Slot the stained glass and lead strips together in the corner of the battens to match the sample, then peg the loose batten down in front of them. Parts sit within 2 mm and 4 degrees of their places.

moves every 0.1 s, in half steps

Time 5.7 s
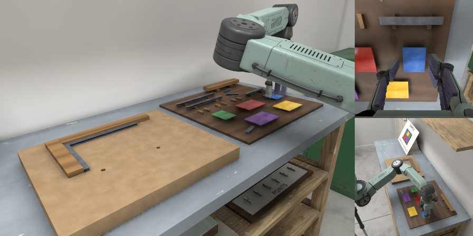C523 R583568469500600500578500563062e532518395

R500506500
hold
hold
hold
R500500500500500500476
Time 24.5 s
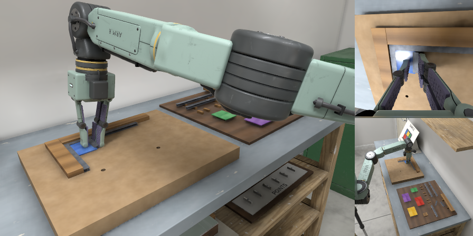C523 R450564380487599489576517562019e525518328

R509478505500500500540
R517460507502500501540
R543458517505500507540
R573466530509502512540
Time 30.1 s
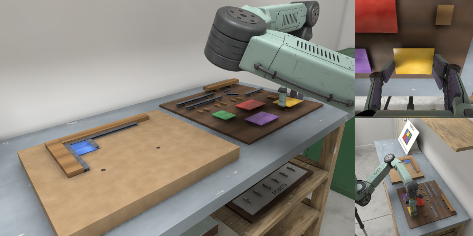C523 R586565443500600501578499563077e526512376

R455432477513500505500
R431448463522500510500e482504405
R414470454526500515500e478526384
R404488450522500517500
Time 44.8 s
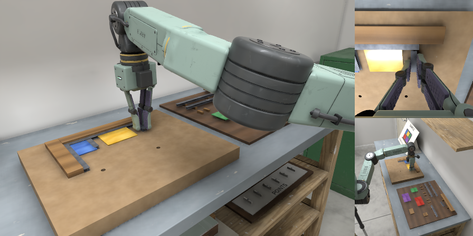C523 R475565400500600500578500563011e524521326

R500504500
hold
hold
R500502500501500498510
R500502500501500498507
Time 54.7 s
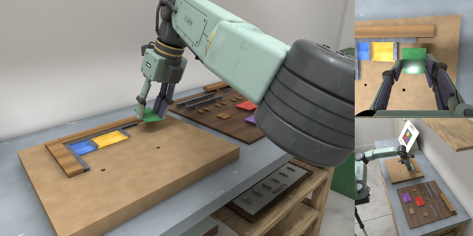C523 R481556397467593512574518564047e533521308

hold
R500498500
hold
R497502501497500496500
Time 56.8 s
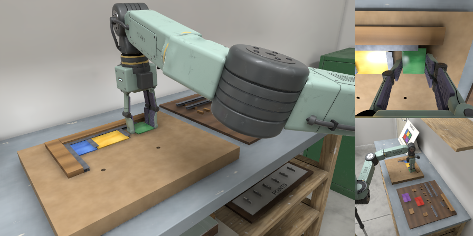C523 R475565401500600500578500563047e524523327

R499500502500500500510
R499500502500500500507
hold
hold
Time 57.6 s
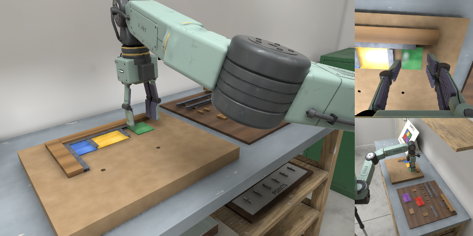C523 R476559402499600501573500568054e524521328

R527470529503470506500
R535478536506468510500
R538486538509468512500
R537492537511468513500
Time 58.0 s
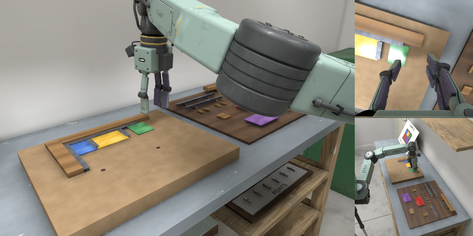C523 R484555410490599505555501584054e526516327

R537496537513470514500
R537498537514470512500
R537500537516470512500
R534500538517472510500
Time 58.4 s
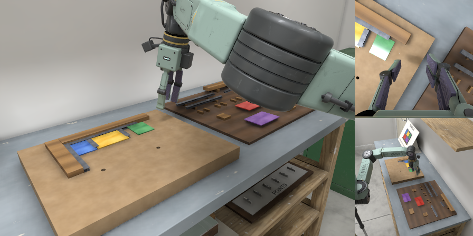C523 R492555418478597512534496594054e527514325

R536500538518470508500
R536500538519470506500
R537500539520470502500
R539500540518470496500
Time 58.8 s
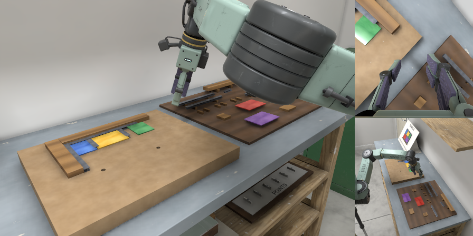C523 R500555427472594520512483598054e528512326

R538500542516470493500
R538502542514470492500
R540502543513468489500e490500534
R540502543513468489500e483522539
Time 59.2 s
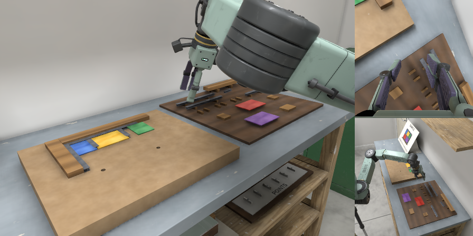C523 R509555436473593523487473595054e526511332

R537502544513468489500e480530539
R536504541513470489500
R538504542513468489500
R540504543511468488500
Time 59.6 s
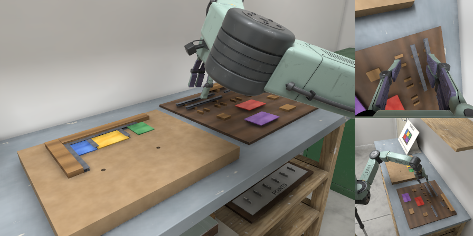C523 R517556446475593525462466586054e524514340

R536506541511470488500
R532506537511474488500
R526504531509478492500
R519502522506484494500
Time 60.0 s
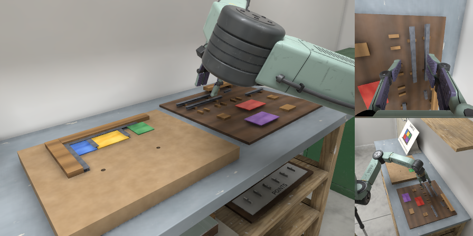C523 R524557453477593527444464575054e523513348

R512502511503492495500
R504500505
hold
hold
hold
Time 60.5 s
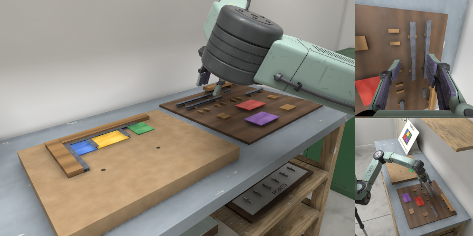C523 R525557455478594528442465573054e523513349

R496508503494498494466
R493516508485498489500
R490522513479500484500
R489524515479500481500
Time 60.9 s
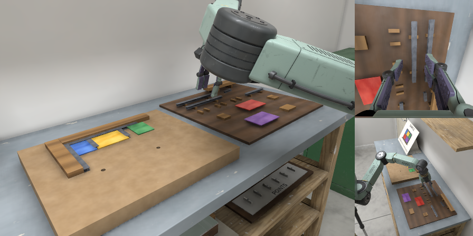C523 R524559456483596521439473575047e523514356

R489524512478500483500
R492524509479500484500
R496520507485500487500
R495516504487500490500
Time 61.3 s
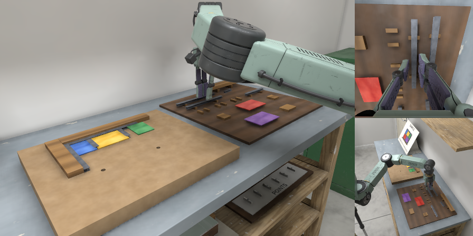C523 R522565458498600503437496578020e523516367

R497518501
R500520500498500499500
R500512500
hold
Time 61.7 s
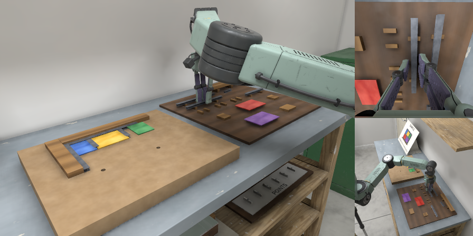C523 R521569459500600500437500578020e523518369

hold
R500500500500500500480
hold
hold
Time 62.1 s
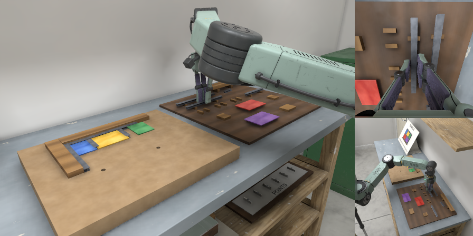C523 R521569459500600500437500578014e523518369

hold
hold
hold
hold
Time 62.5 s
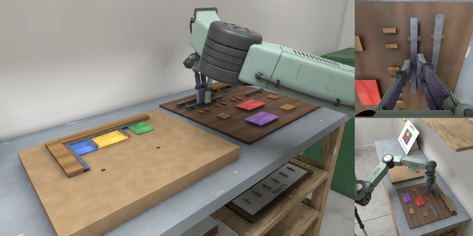C523 R521569459500600500437500578011e523518369

hold
R500496500
R498480499
R497460496502500501500
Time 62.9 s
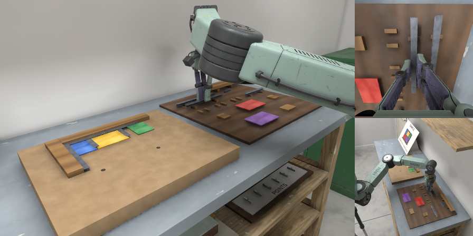C523 R521566458500600500437500578011e523517369

R493440484506500506500
R484428468510500510500
R470438444516500516500e499478417
R461460427520500521500
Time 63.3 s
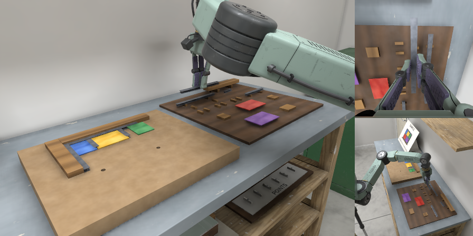C523 R517553451492599508437488577011e524511358

R454480419520500525500
R451492415516500525500
R451498415510500519500
R448502413503498515500
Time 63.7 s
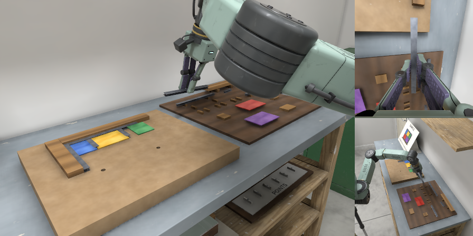C523 R507551433475594521442468574011e526512332

R444502411497498510500
R445500410493498505500
R448500413491498504500
R448500413491498504500e521514447
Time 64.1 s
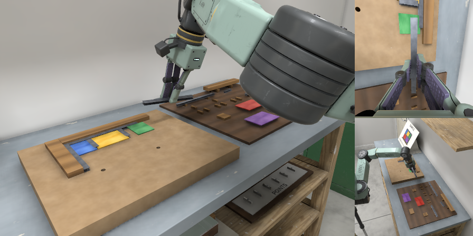C523 R495551413469594517442467575011e531514316

R447500415494498503500
R445502414494498503500
R447504415491498504500
R448506413491498504500
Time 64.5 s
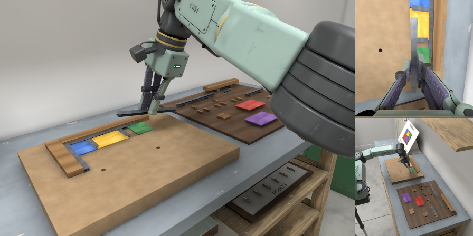C523 R482551391466593511442470576011e536517305

R451508420494498503500
R458510433494498503500
R468508447
R480506466
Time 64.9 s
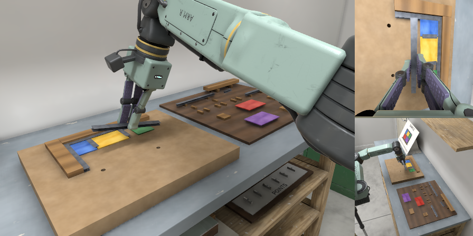C523 R473553378465593507442472576011e540519299

R489504482497500501500
hold
hold
hold
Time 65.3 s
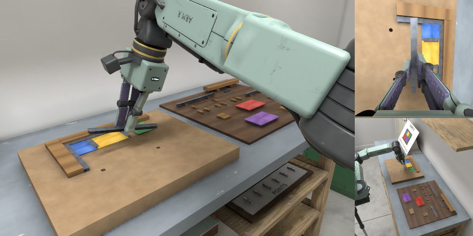C523 R472554376464593506442473577011e540519298

R495506502499500493500
R487514502496500482500
R482520504496500475500
R482522504495498472500
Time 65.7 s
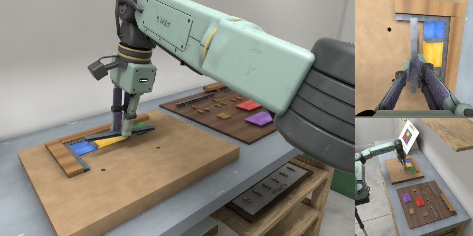C523 R469557377479598504439483577011e536520303

R484524505493500471500
R486522504494500474500
R490520501496500479500
R493516501497500485500
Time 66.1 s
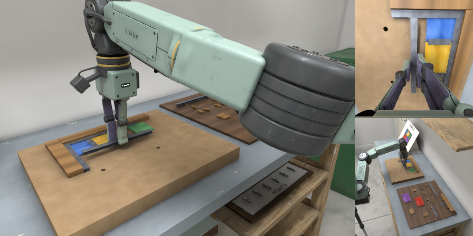C523 R467561377496600501437497578011e530521313

R497516501
R500520500499500497500
hold
R500504500
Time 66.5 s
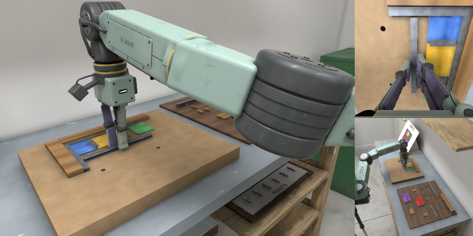C523 R466565377500600500437500578011e529523315

hold
hold
R500500500500500500510
R500500500500500500507
hold
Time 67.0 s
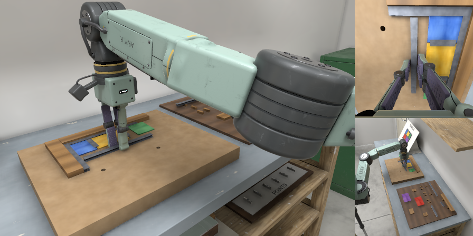C523 R467565377500600500437500578018e529523315

hold
R500500500505500503500
R499498502511500509500
R497498501514500512500
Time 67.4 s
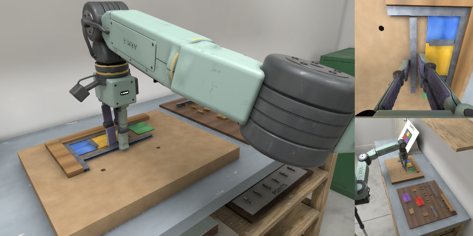C523 R466565378495600505437493577018e530524312

R497498501514500512500
R498498503511500509500
R496500507509500505500
R491500511507500504500
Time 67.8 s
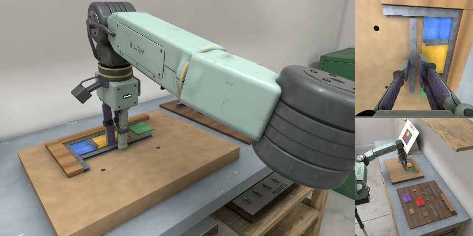C523 R466564378490599512438484577018e532526307

R487500515
R487500515
R490500513
R492498509
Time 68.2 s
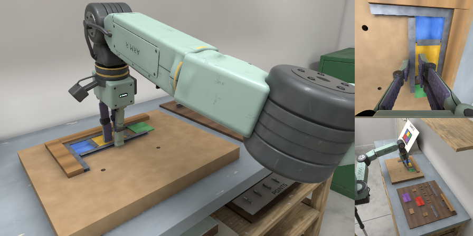C523 R463564382489598514438482576018e530526310

R493500508
R494500506
hold
hold
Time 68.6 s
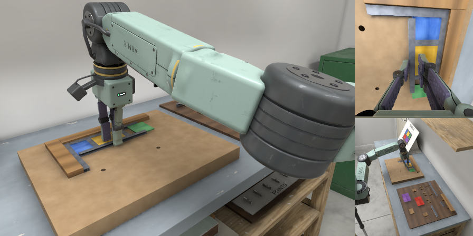C523 R462564383489598514438482576018e530526311

hold
R503500499500500500540
R504496497500500500540
R505480498499502502540
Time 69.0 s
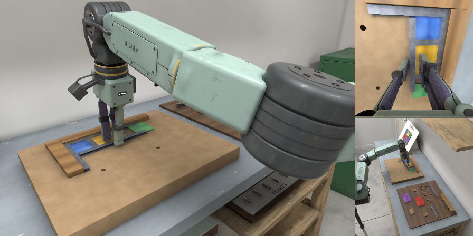C523 R463563382489598514438482576025e530526311

R511462504499506502540
R532460520496516507540
R554468535495526513540
R568480543493530517540
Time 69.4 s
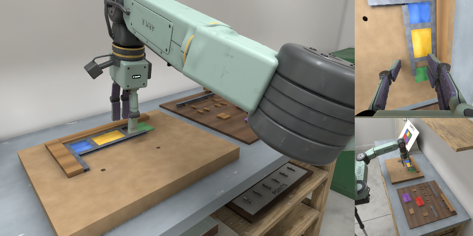C523 R471556388483598513451481585060e532521310

R570488542494530519540e511494485
R570496542494530519538
R573500546494530519500
R573500546493530517500
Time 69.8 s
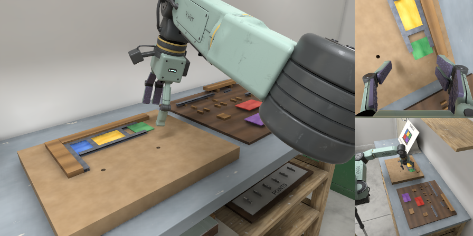C523 R488555398471595512475480595095e534519307

R576500548493534512500
R579502551494536506500
R582502553495536502500
R583500552495536502500
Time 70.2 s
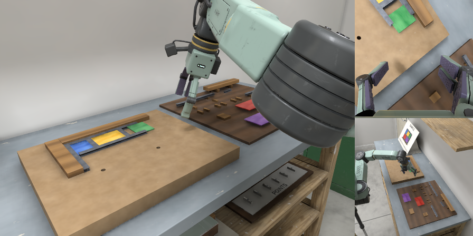C523 R505555409469594516502484599102e533517310

R582500551496536500500
R582500553496538500500
R582500553496538500500
R582500553496538500500
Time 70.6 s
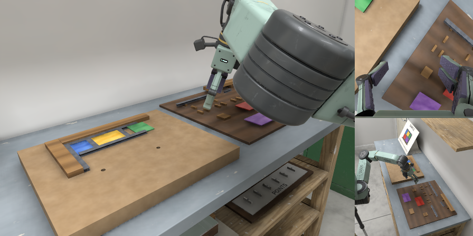C523 R524555420474594521531488594102e530515318

R579500551497536501500e479500553
R582502551497536501500
R582502551497536501500
R581504552496538503500
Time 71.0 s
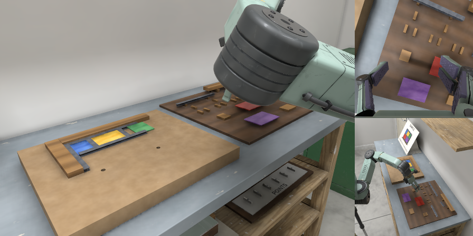C523 R542555432479594525556491582102e526513330

R582506553497538501500
R576510548499534502500
R566510542499530502500
R550508533500524500500
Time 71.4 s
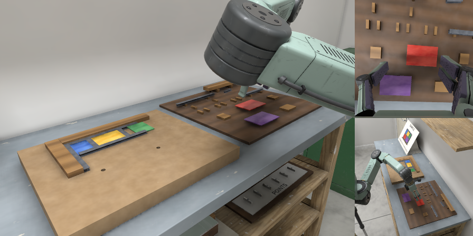C523 R557557442483595528575494566102e524511345

R533506523500516500500
R516504512500508500500
hold
hold
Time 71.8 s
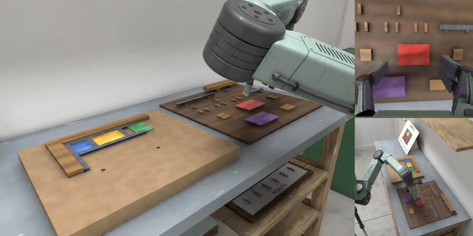C523 R561558444485595528578494562102e524511350

hold
hold
R497512505491500495500
R493524512481500489500
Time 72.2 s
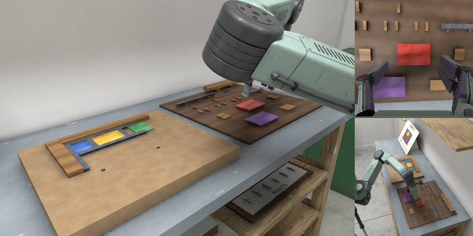C523 R560560445488596524578495562102e523512351

R492534518473500487500
R493536517471500486500
R495530513476500486500
R495526509479500488500
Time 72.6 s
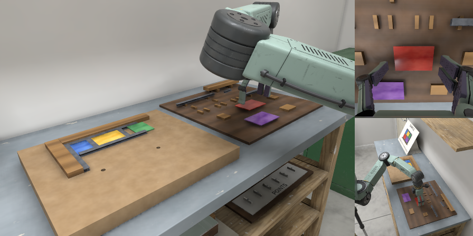C523 R559567448498600504578499563102e523514362

R498526503488500493500
R499522502
R500514500
hold
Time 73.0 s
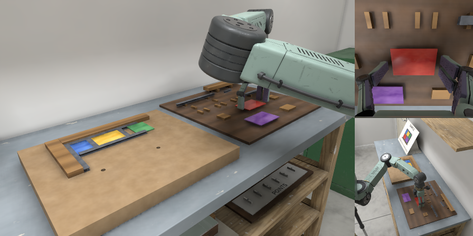C523 R558571448500600501578500563102e523516365

hold
hold
R500500500500500500476
hold
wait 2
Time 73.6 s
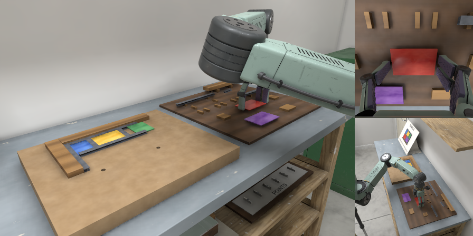C523 R558571448500600501578500563092e523516365

hold
hold
hold
hold
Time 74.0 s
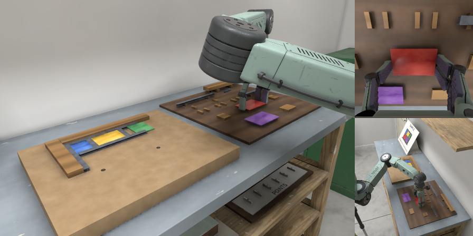C523 R558571448500600501578500563087e523516365

R498488499
R498466499
R490444490503500502500
R474430474509500508500e503478454
